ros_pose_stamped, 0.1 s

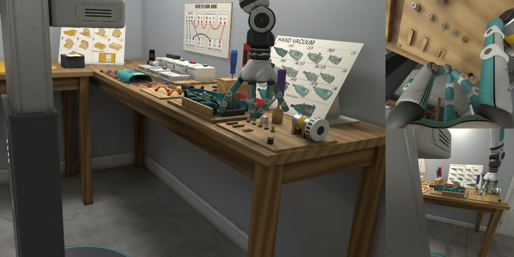R 467 -341 924, 0 -1 -100, -38 -92 1, 4, tips 0 -10 146, 100 -33 140, 7 8 146, -6 8 147, -90 -29 145. Base. Camera -221 -1229 1179, 46 84 -27, 88 -47 4
pose: {position: {x: 0.4668, y: -0.3413, z: 0.9241}, orientation: {x: 0.981, y: -0.195, z: 0.001, w: 0.004}}
gripper: {position: 0.0040}
thumb: {thumb_x: 0.0000, thumb_y: -0.0098, thumb_z: 0.1460}
index: {index_x: 0.0998, index_y: -0.0326, index_z: 0.1401}
middle: {middle_x: 0.0065, middle_y: 0.0081, middle_z: 0.1463}
ring: {ring_x: -0.0062, ring_y: 0.0077, ring_z: 0.1468}
little: {little_x: -0.0901, little_y: -0.0292, little_z: 0.1449}
base: {forward: 0.0000, left: 0.0000, turn_left: 0.000}

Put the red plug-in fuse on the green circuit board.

pose: {position: {x: 0.4704, y: -0.3188, z: 0.9520}, orientation: {x: 0.984, y: -0.178, z: -0.001, w: -0.001}}
gripper: {position: 0.0000}
thumb: {thumb_x: 0.0000, thumb_y: -0.0017, thumb_z: 0.1411}
index: {index_x: 0.1002, index_y: -0.0329, index_z: 0.1400}
middle: {middle_x: 0.0012, middle_y: 0.0014, middle_z: 0.1415}
ring: {ring_x: -0.0004, ring_y: 0.0016, ring_z: 0.1424}
little: {little_x: -0.0898, little_y: -0.0290, little_z: 0.1451}
base: {forward: -0.0001, left: -0.0001, turn_left: 0.000}
